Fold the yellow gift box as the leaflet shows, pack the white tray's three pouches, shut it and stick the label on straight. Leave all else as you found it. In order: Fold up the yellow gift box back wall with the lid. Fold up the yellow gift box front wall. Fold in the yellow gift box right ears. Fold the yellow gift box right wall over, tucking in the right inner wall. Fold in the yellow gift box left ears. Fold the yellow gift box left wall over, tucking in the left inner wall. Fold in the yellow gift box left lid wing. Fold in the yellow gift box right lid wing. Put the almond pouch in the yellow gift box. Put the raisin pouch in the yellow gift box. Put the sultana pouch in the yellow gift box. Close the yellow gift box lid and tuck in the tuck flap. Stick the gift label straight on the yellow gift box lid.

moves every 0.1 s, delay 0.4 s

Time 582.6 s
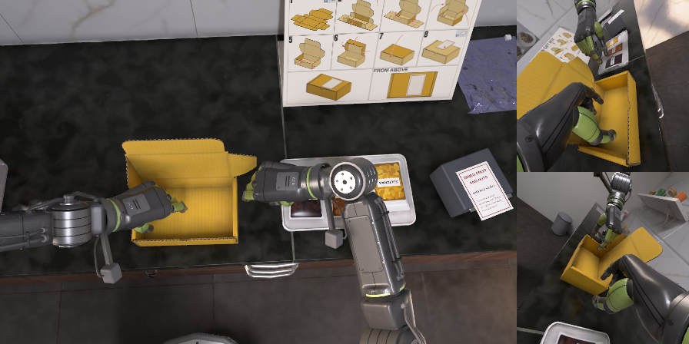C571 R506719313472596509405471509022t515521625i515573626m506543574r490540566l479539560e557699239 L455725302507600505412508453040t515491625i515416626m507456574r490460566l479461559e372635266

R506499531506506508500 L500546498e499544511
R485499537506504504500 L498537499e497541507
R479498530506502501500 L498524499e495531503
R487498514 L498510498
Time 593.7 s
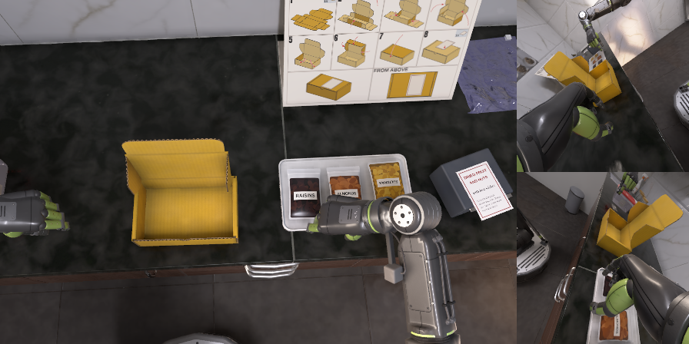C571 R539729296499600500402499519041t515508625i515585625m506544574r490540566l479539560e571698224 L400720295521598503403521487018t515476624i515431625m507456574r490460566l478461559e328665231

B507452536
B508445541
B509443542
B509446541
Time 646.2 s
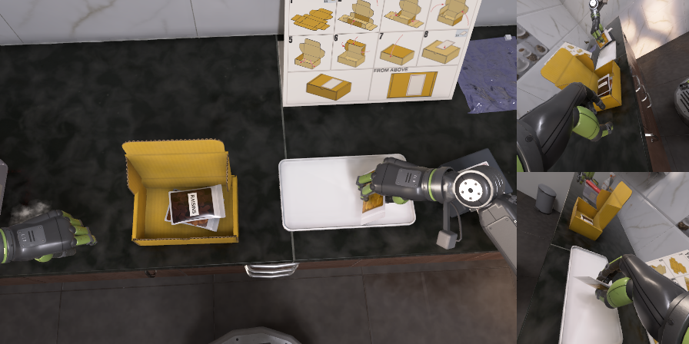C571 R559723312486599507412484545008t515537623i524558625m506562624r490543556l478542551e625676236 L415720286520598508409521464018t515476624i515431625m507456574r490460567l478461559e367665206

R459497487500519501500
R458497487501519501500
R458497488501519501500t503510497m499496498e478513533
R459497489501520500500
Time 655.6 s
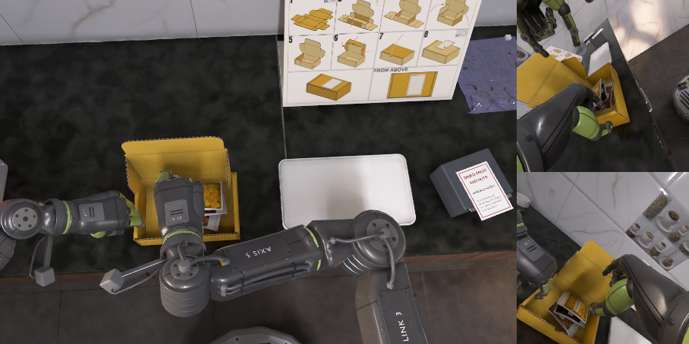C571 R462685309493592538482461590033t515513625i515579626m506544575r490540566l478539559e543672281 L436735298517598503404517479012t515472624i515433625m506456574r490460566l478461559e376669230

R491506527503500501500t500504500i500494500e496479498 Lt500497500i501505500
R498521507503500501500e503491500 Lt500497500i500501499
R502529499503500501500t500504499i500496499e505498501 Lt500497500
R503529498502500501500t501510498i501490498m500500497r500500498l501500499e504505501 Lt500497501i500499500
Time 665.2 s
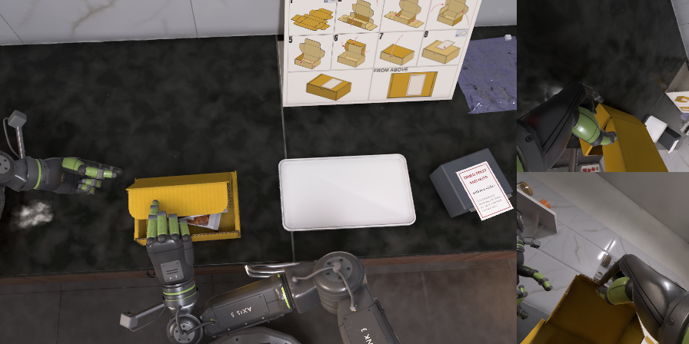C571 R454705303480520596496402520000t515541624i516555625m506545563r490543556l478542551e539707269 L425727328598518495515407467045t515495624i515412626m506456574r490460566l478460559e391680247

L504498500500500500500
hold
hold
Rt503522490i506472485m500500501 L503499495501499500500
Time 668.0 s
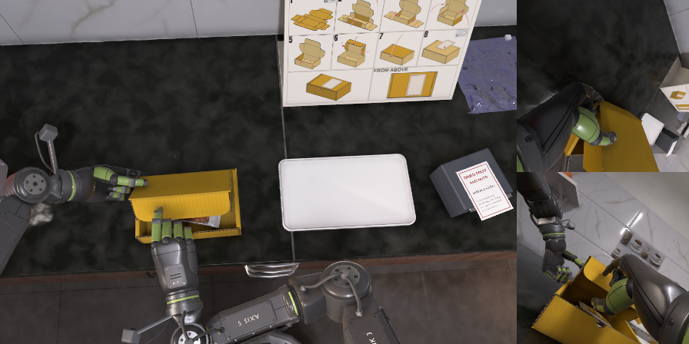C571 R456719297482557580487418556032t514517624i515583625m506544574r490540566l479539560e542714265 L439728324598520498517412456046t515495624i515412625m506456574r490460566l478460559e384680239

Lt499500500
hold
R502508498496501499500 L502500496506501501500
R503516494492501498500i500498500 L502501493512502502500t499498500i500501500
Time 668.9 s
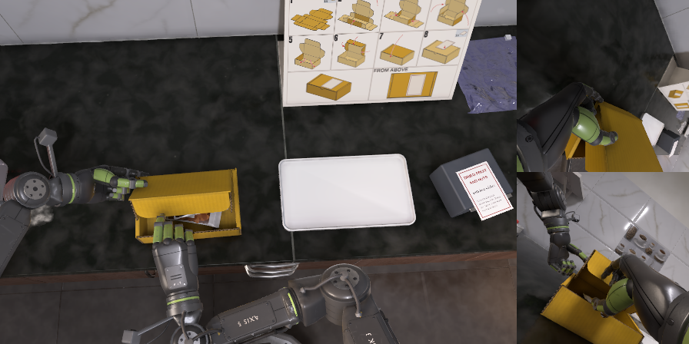C571 R456726295483565574486424563028t514516624i515575625m506544574r490540566l479539560e542717263 L439728322597523499518420443044t517493625i515412626m506456574r490460566l479460559e381681235

R501506495i499505500e499502498 L502503494513502503500t496499500i499503500m500500497l500500498
R501505495e499503497 L502505494514502503500t495500500m500500497r500499498l500499498
R501503495i499507501 L502506494516501503500t495501500i500501500m500500499l500499500
R501502496i499507501 L502505494511500503500t494502500m500500501r500499501l500500501
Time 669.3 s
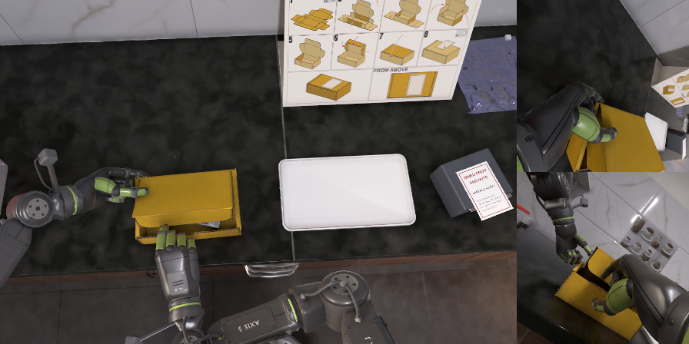C571 R456731292484569570484428567027t514516624i516574625m506544574r490540566l479539560e542719261 L439729321596527502520434427037t519488625i516415626m506456570r490460562l479460556e378684229

Ri499507501 Li500500499m500500503r500500502l500501502
Ri500507500 L502502497501501501500i499500500m500500503r500500502l500501502
Lt493503500m500500503r500500502
Ri500507500 Ll500500502
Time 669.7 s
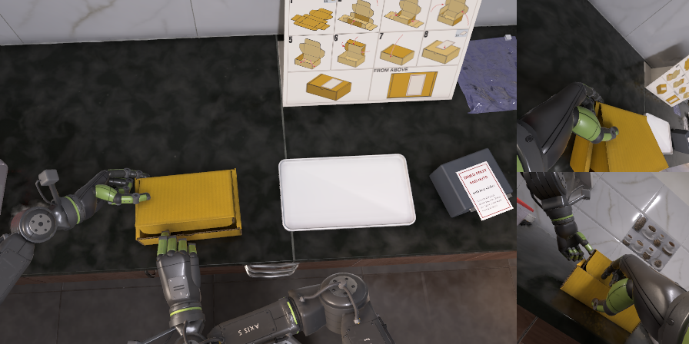C571 R456734290484569570484428568028t514516624i515576625m506544574r490540566l479539560e542720260 L439731320595530506521451415037t522488625i516415626m506456567r490459560l479459555e376687225

R501497499i499507500 Lr500500502
R503489485i499508500 L502504498505500501500m500500501
R504479468e494515484 L502505498510501502500
R504482471i500501500e494517482 L502505498512501502500t493505500i500498500
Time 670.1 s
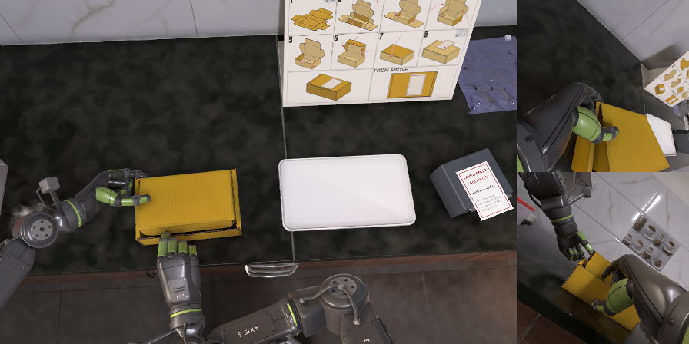C571 R456734290484570570484428568029t514516624i515577625m506544574r490540566l479539560e542720260 L439731319595530506521453414038t522488625i515414626m506456571r491459563l478460557e376687225

R503492487i501495500e497508491 L502504498513500502500t493506499i500497499m500500502r500500502l500500501
Ri501494500 L502506498515500502500t493506499
Ri500496500 L502507499517500503500t492506499i500498500
L501505499512500502500
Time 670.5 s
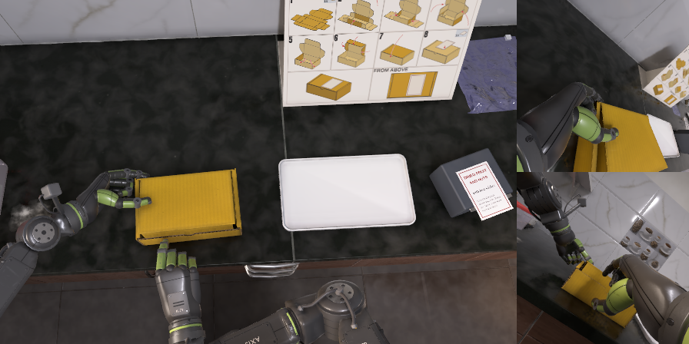C571 R457728280484570570484428568032t514516624i514584625m506544574r490540566l479539560e541724256 L440732319595531509521463409040t520490625i515415626m506456572r491459564l478460558e377691223

Lt492503499
L502503498
Lt489502499
hold
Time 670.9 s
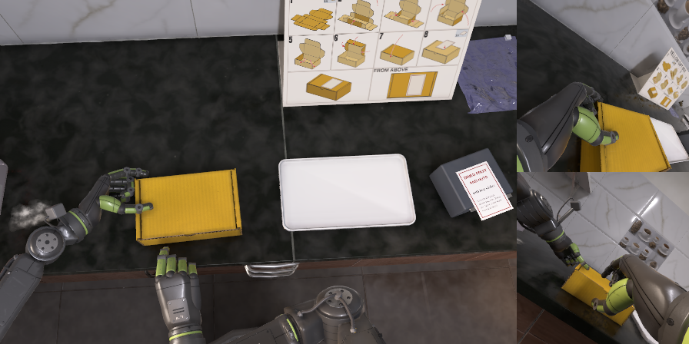C571 R458728280484569570484428568029t514516624i515578625m506544574r490540566l479539560e541725255 L439734320594531516522483404047t520496624i515411625m506456574r491459566l478460559e378699219

Lt488501500
Lt487501500
hold
Lt486500499
R500498499 Lt485500499
Lt485500498
Lt484500498
hold
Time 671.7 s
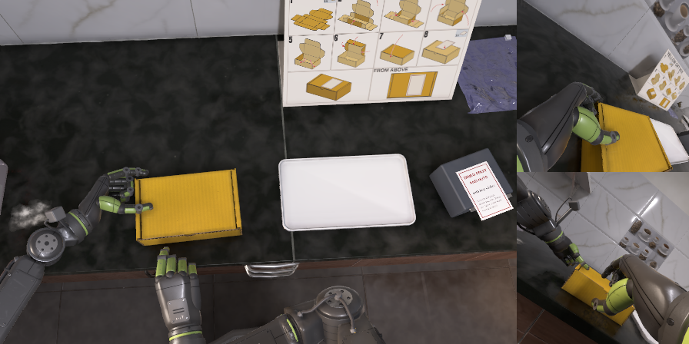C571 R458728280484569570484428568029t514516624i515578625m506544574r490540566l479539560e541725255 L439734320594530516522483404047t519496625i515411626m506456574r491459566l478460559e378700219

Lt483500498
R505494504501501500500t500504500i500495500e502502498 L502503498499500501500t483499498
R514479515504505501500e507507494 L501501499494500500500e497487506
R524469525507507502500i500495500e512507494 L500499501489500500500
R530469528507507501500t500504500i500495500 L499498502488499500500t486499498
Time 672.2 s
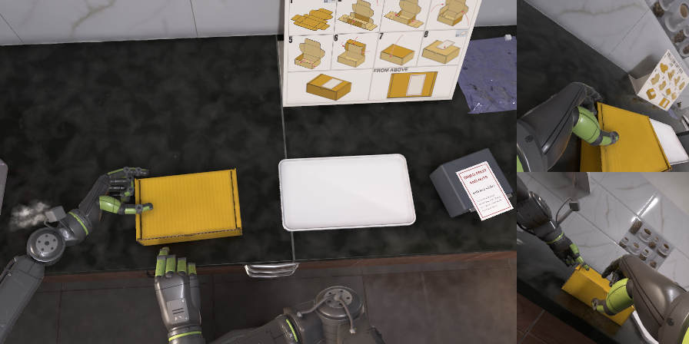C571 R457727280484569570484428568029t514516624i515578625m506544574r490540566l479539560e540725255 L440734320594530516522482404047t518496624i515411626m506456574r491459566l478460559e378699219

R534477527507506501500i500495500 L498497502488498499500
R540487525506503501500t500504500 L498496502487498498500t494498500
R546495524504501501500t500502500i500497500e550492508 L496494503486499498500t497498500
R549497524503500501500t501508498i501491498m500500498r500500498l500500499e554489505 L491493504485499498500t504499501
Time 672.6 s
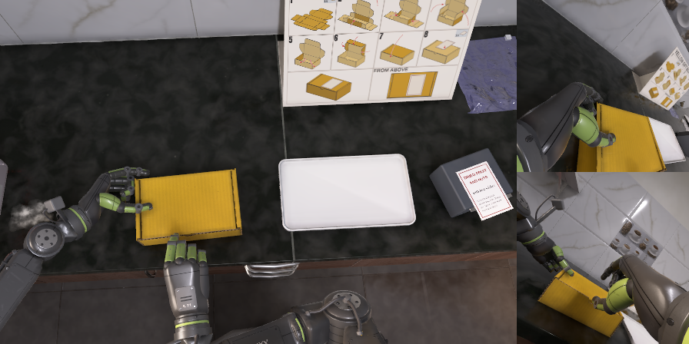C571 R466717290489564576491423563022t515520624i515572625m506544574r490540566l479539560e546726254 L440733320594531512522469408047t508496623i515411626m506456574r491459566l478460559e377692223

R550497525504500500500t500501500i500498500m499500500r499500500l499500500e554487501 L486493504483499497500t510500502
R548498524504501500500i500502500r500500501l500500501e553485497 L484493504482499496500t511500502
R539498519503501501500m500500501r500500501l500500501e541491491 L487494503485499497500t508500501
R522498510e520508482 L493496501
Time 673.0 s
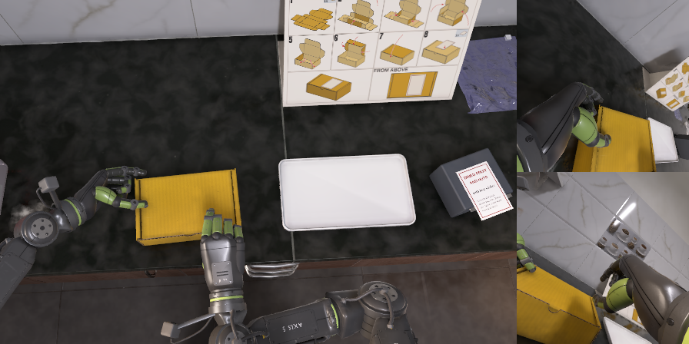C571 R488713303491558581493418557012t515527623i516565625m506543573r490540565l479539559e566723258 L436731322595529508523446419046t505494623i515411626m506456574r491459566l478460559e377685227

Re501523476 L499499499498500500500
R500499499e492527473
Re489527471
R501499500501500500500e487526469
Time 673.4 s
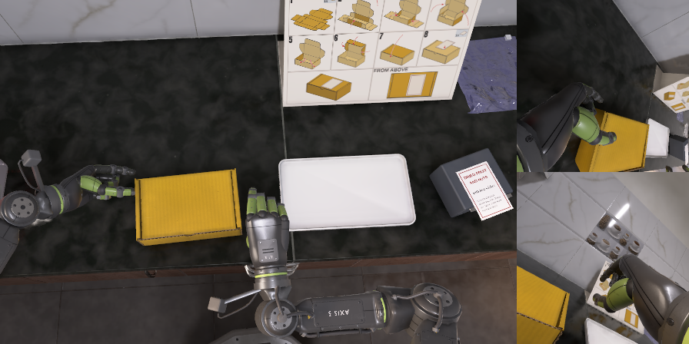C571 R501713310491555583494417555016t515525624i515568625m506544574r490540566l478539560e583720253 L431730323596526504522432430046t515495625i515411626m506456574r491459566l478460559e378682230

Re485525469
R502499499e482523468
Re479520467 L501498499
Re477518467
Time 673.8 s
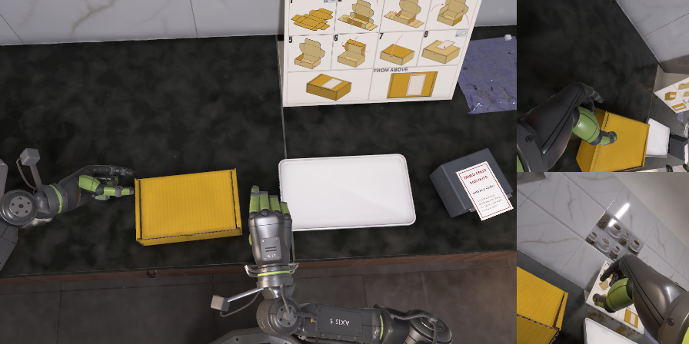C571 R501713310491555583494417555016t515525624i515569625m506544574r490540566l478539560e578732241 L431730323596526504522432430046t515495625i515411626m506456574r491459566l478460559e378682230

Re474516467
R505499501e477512470 L501499499501501500500t500496500i500505500
R522499510502500501500e501504484 L500496500504504502500t500490500i500511500
R540498519503500501500e528495498 L500494500508508505500t500490500i500511500
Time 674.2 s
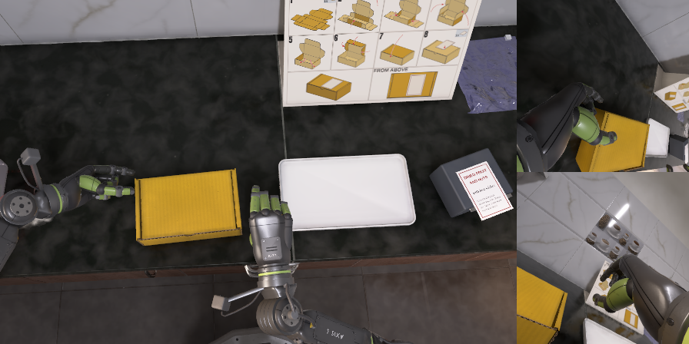C571 R501713309491555583494417555016t515525624i515569625m506544574r490540566l478539560e569741227 L431730323596526504522432430046t515495625i515411626m506456574r491459566l478460559e378682231

R549498524504500501500e540490505 L501493500511510507500t500490500i500511500
R550497524504501501500e540487504 L501493499513511507500t500491500i500512500
R550498517 L501494498513511507500t500491500i500513500
R551498511501500500500 L500493498513511507500t501490500i501514500
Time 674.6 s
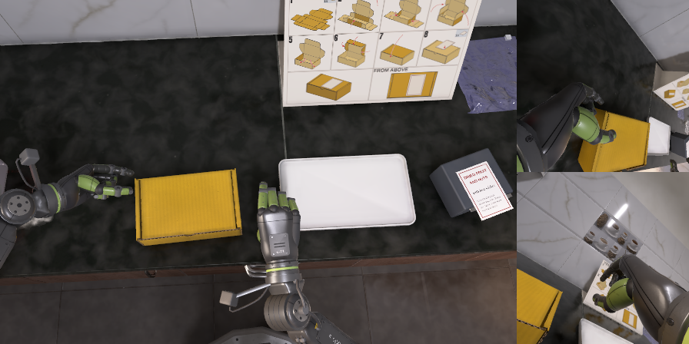C571 R509712314491553584494415553016t515525624i515569625m506544574r490540566l478539560e570743219 L431729323596529500519437425033t515487625i515421626m506456574r491459566l478460559e379683231

R553499506 L501494498512512507500t500489500i500507500
R555499505e541480486 L501494498513512506500t500497499i500503499
R555499505e538478485 L501493499513511506500t501490497i502512496m500500499r500500499
R554500504e532479482 L501493499512511507500t500496500i500502500m499500500r499500500
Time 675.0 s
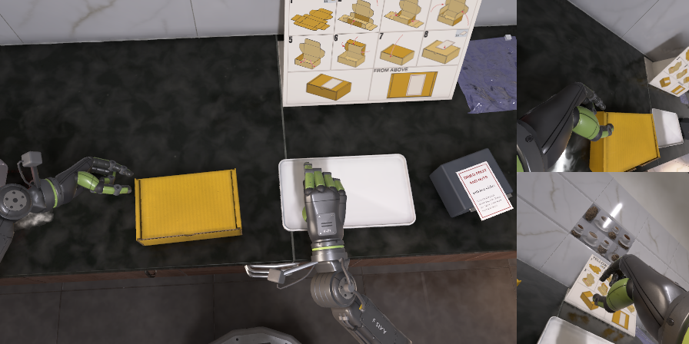C571 R531712322491550586495414550016t515525624i515569625m506544574r490540566l478539560e588737219 L430727323591540491511454412015t515476625i515435626m506456574r491459566l478460559e379683231

R553501498501500500500e526482474 L501493498513511507500t500498501
R551503490502498500500e518487466 L500494498513511507500t499500501m500500501
R550504483503497501500e507494460 L500493497512511507500t500493498i501507498m500500499r500500499
R550505479504496501500e497501459 L501493497513511506500t500499500i500499500m501500500r501500500
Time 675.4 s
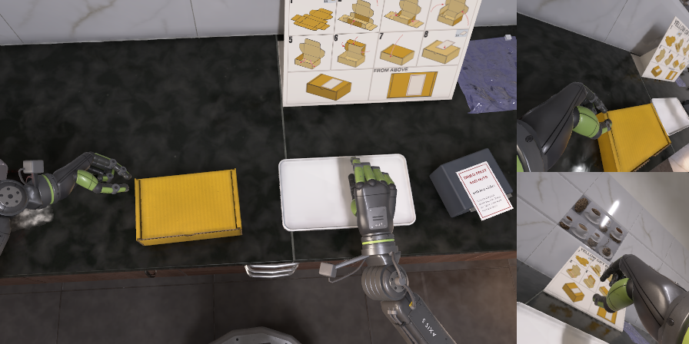C571 R558712325490550586494414550016t515525624i515569625m506544574r490540566l478539560e605727211 L430725322583553483496475403001t515466624i516444625m506456574r490459566l478460559e380684232

R550506478504496501500 L501493498513511506500
R550506478504496501500 L500494498512511507500t500503501m500500501
R550505478504496500500 L500494498513511507500
R550506478503495500500 L501494498513511507500r499500500
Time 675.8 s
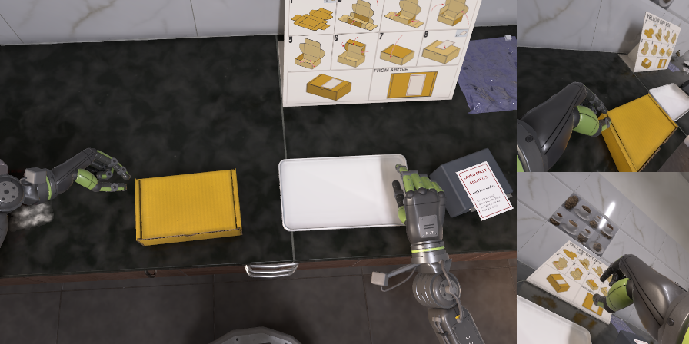C571 R577713319485547587493412546016t515525624i515569625m506544574r490540566l478539560e609724195 L430723322575563482484491402000t515463623i516445624m506456574r490459566l478460559e380684232

R550505478503495501500 L501494497512511506500
R549505478504495501500 L501493497512511506500
R549505478504495501500 L501494497513511507500
R549505478504495501500e504497505 L501494497513511507500
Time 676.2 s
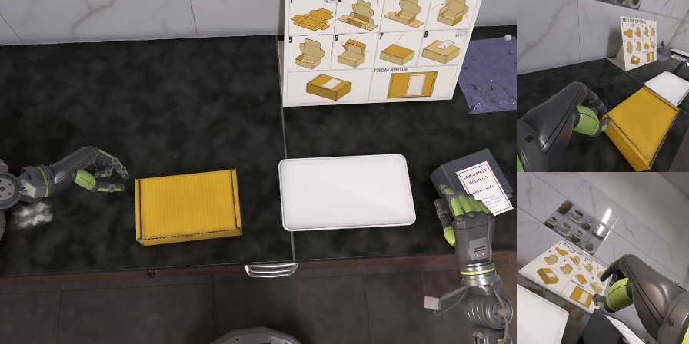C571 R598716309479543588490410542016t515525624i515569625m506544574r490540566l478539560e605726184 L430721321565574483467507406002t515466624i516441625m506456575r490459566l478460559e380685233

R549505478504496500500e508495509 L500494497513511507500
R545508481503496500500e511494513 L500493497513511506500
R528520495502497500500 L500494497512511506500
R509530509501498501500 L500495497512511507500
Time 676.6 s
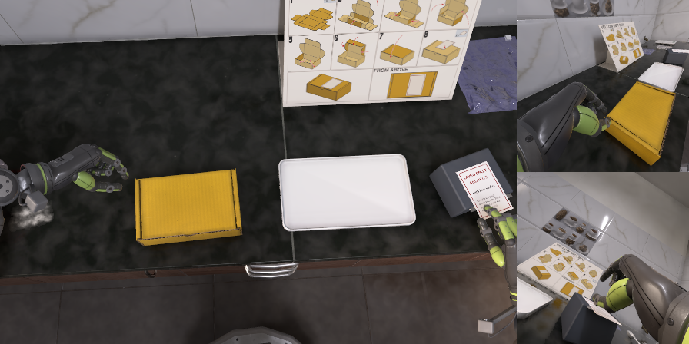C571 R620719300472537588489407536016t515525624i515569625m506544574r490540566l478539560e605725183 L430719320555583488451520415002t515466624i516441625m506456575r490460566l478460559e381685233

R499522511 L500494498513512507500
R498507504 L499495497513512506500e499496500
L499494496513511506500
L499494495513511507500
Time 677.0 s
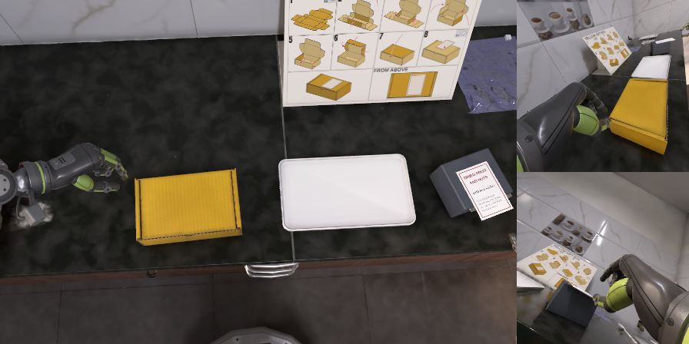C571 R633729298467534588489406532016t515525624i515569625m506544574r490540566l478539560e608725191 L430717320543590497433530432002t515466624i516441625m506456575r490460566l478460559e381685233

L500494496512511507500
L500495497511510506500
L500496498507506503500
L499499499503502501500
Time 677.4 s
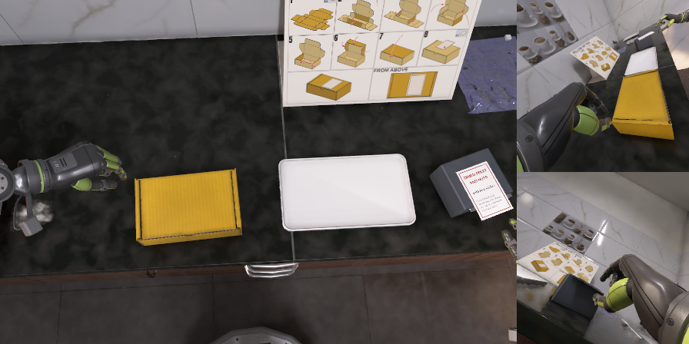C571 R632729298467534588489406532016t515525624i515569625m506544574r490540566l478539560e607725193 L429715319536593507421534449002t515466624i516441625m506456575r490460566l478460559e380683233

hold
hold
L500499498
hold
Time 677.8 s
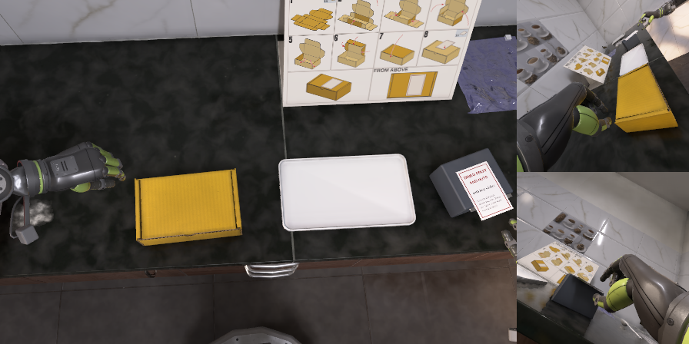C571 R632729298467534588489406532016t515525624i515569625m506544574r490540566l478539560e607725193 L429714319531594515415534461002t515466624i516441625m506456575r490460566l478460559e380683233

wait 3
R494499507t500503500i500499500
R489499515t501507499i501495499m500500498r500500498l500500498
R487500518t500502500i500499500m499500500r499500500l500500499
R487500517t500505499i500496499m500500499r500500499
R492499510t500499500i499501500m500500501r500500501
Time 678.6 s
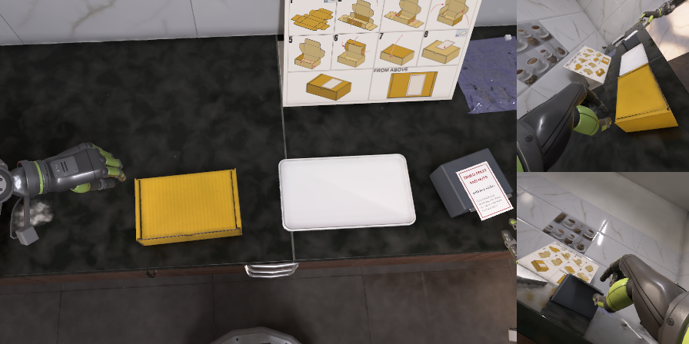C571 R632729299467534588489406532016t515525624i515569625m506544574r490540566l478539560e607726194 L429714319531594515415534461002t515466624i516441625m506456575r490460566l478460559e380683233

Rt500504499i500496499m500500499r500500499l501500499
Rt500498501i499501501m500500501r500500501l501500501
Rt500501500i500499500m500501500l501500500
R499499499t500501501i500499501m500500501l500500501
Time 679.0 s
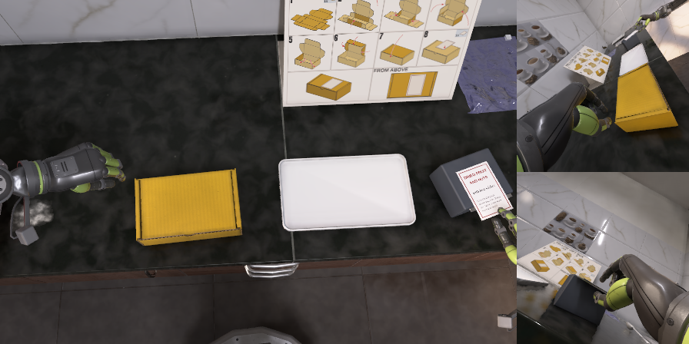C571 R627730307467534588489406532009t515530624i516565624m506543573r490540565l478539559e606727197 L429714319531594514415534461002t515466624i516441625m506456575r490460566l478460559e380683233

Rt500504500i500496500
hold
Rt500504500i500496500
Rt500503500i500496500
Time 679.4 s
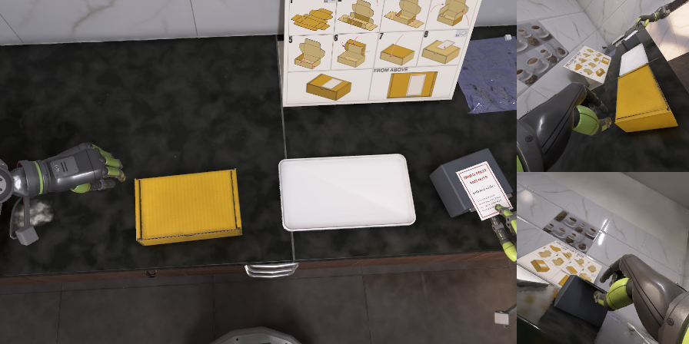C571 R627730306468534588489406532009t515530624i516565625m506544574r490540566l479539559e606727197 L429714319531594515415534461002t515466624i516441625m506456575r490460566l478460559e380683233

Rt500503500i501496500
Rt500504500i501495500
Ri500496500
Rt500504500i500496500
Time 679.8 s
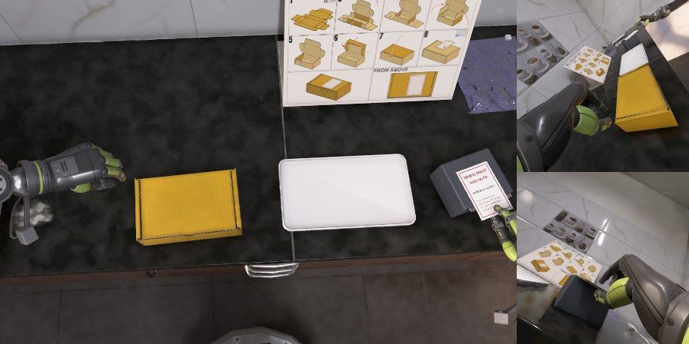C571 R627730306468534588489406532002t515535624i516560625m506543574r490540566l479539560e606727197 L429714319531594515415534461002t515466624i516441625m506456575r490460566l478460559e380683233

Rt499504500i500495500
Rt500504500
Rt500501500i501498500
Rt501505498i501495498m500500499r500500499l500500499
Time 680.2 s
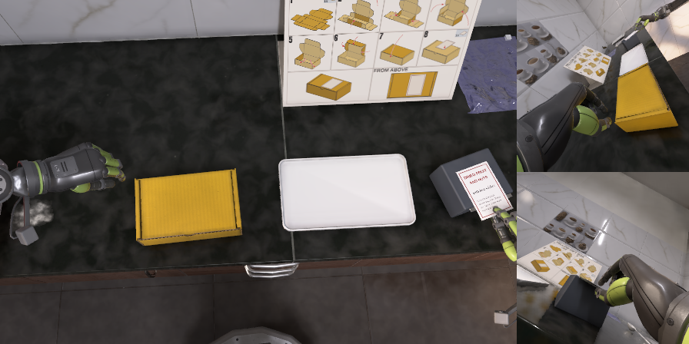C571 R627730306468534588489406532000t516539624i516555625m506543574r490540566l479539560e606727197 L429714319531594514415534461002t515466624i516441625m506456575r490460566l478460559e380683233

Rt501509496i502491496m500500497r500500497l501500497
hold
Rt500509497i501490496m500500497r500500497
Rm500500497r500500497l501500497
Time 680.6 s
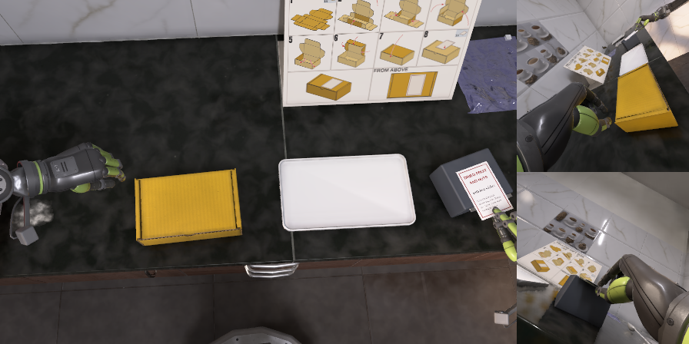C571 R627730306468534588489406532000t515540625i517554626m506543574r490540566l479539560e606727197 L429714319531594515415534461002t515466624i516441625m506456575r490460566l478460559e380683233

Rm500500497
Rt501509497m500500497r500500497
Rm500500497r500500497l500500498
hold
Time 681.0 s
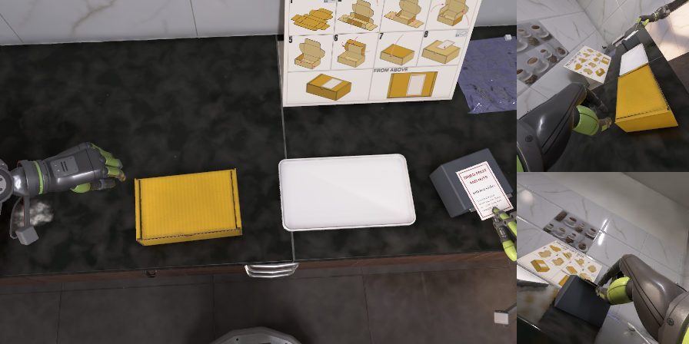C571 R627730306467534588489406532000t515541624i516553625m506544570r490540562l479539556e606727197 L429714319531594515415534461002t515466624i516441625m506456575r490460566l478460559e380683233

Rm500500497r500501498l500501498
hold
hold
R500491498m500501498r500501499l500501499
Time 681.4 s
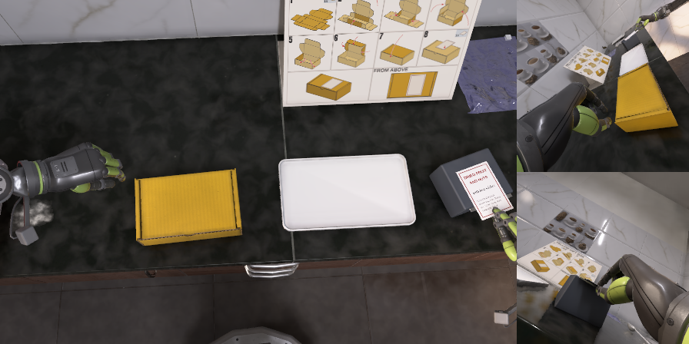C571 R627730306468534588489406532000t515541624i516553625m506544566r490540559l479539553e606727197 L429714319531594515415534461002t515466624i516441625m506456575r490460566l478460559e380683233

R501482497
R501473496
R501466494r499501499l500501499
R498466495
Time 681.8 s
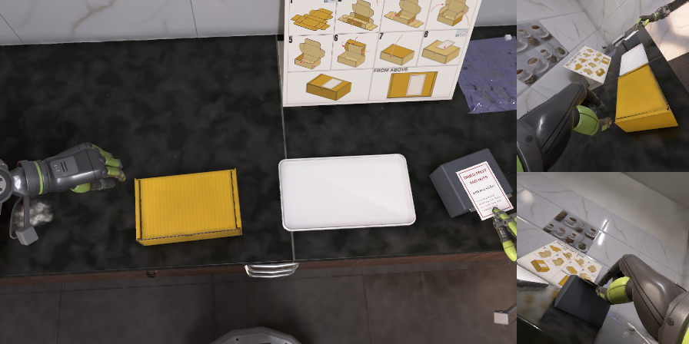C571 R627729307467534588489406532000t515541624i516553625m506544564r490541558l479540552e606727197 L429714319531594514415534461002t515466624i516441625m506456575r490460566l478460559e380683233

R491470499500501500500
R474481507499503499500
R457491512498505499500e489509492
R449497514498505500500
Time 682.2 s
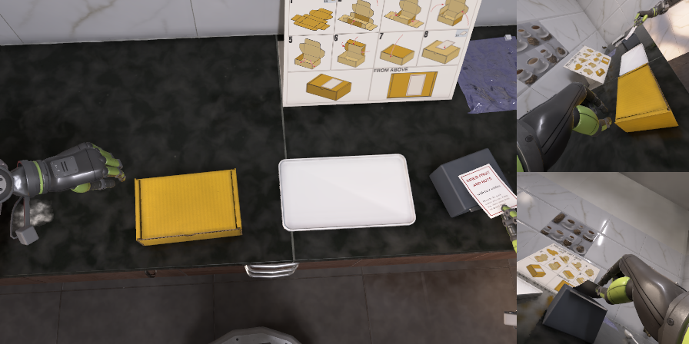C571 R627716305468534588488406532000t515542624i516552625m506545563r490542556l478542551e610723192 L429714319531594515415534461002t515466624i516441625m506456575r490460566l478460559e380683233

R447497515498505500500
R447498515498505499500
R449498514498506499500
R449498514498506500500
